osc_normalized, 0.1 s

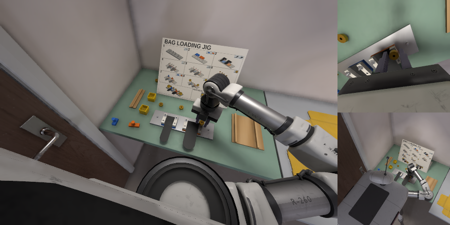R 580 -44 875, -1 0 -100, -26 -97 0, 30. Base. Camera 241 20 1374, 57 16 -81, 27 -96 0

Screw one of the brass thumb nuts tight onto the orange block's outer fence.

[0.000, 0.000, 0.000, -0.003, -0.002, 0.347, 0.45, 0.000, 0.000, 0.000]
